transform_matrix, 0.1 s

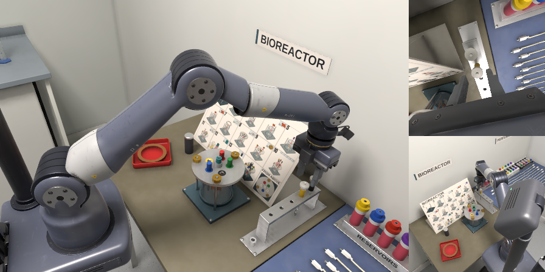R 662 -134 175, -1 0 -100, 17 -99 0, 39. Base. Camera 132 -557 772, 35 72 -60, 91 -42 2
matrix: 0.986 0.168 -0.005 0.662 0.168 -0.986 0.001 -0.134 -0.005 -0.002 -1.000 0.175; gripper: 0.039
base: 0.000 0.000 0.000

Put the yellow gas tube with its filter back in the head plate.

matrix: 0.986 0.168 -0.004 0.661 0.168 -0.986 0.002 -0.134 -0.004 -0.002 -1.000 0.160
